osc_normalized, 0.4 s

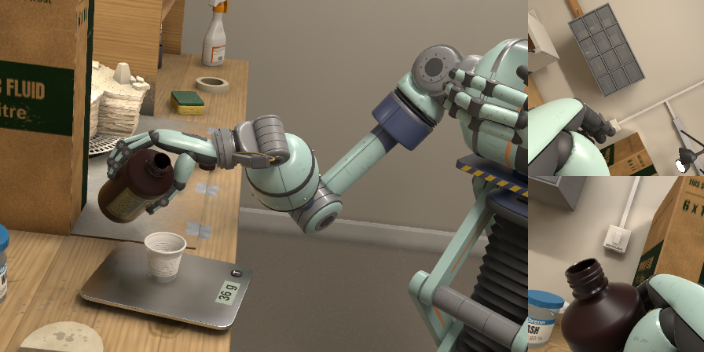R 644 -372 114, 63 -21 -74, 50 -63 60, 61, tips 17 7 124, 21 83 125, 4 85 126, -13 84 121. L 476 61 397, -20 -97 17, -98 20 4, 96, tips 15 12 123, 21 -106 124, 4 -106 125, -13 -107 122. Camera 1258 432 589, -69 -61 -39, -70 70 13

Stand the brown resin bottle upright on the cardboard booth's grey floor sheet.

[-0.191, -0.204, 0.056, 0.433, -0.084, -0.042, 0.03, 0.000, 0.000, 0.000, 0.000, 0.000, 0.000, 0.000, 0.000, 0.000, 0.000, 0.000, 0.000, 0.000, 0.000, 0.000, 0.000, 0.000, 0.000, -1.00, 0.000, 0.000, 0.000, 0.000, 0.000, 0.000, 0.000, 0.000, 0.000, 0.000, 0.000, 0.000]
